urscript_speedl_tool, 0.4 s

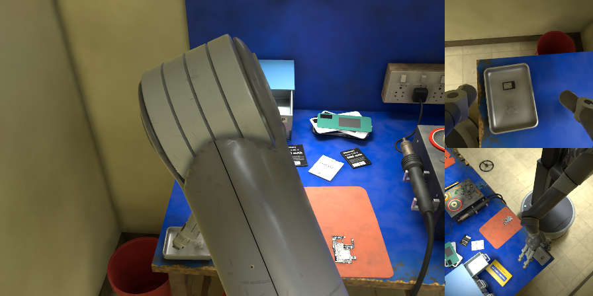R -101 709 635, -49 86 13, 24 -1 97, 102, tips 0 -64 176, 30 125 157, 0 61 178, -30 125 157. Camera 793, -3 64 77, 100 5 0

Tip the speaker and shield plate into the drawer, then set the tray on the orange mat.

speedl(in_tool([-0.028, -0.018, 0.014, 0.21, 0.16, -0.37]), a=5)
rq_move(85)
set_thumb([0.000, 0.000, 0.000])
set_index([0.000, 0.000, 0.000])
set_middle([0.000, 0.000, 0.000])
set_ring([0.000, 0.000, 0.000])
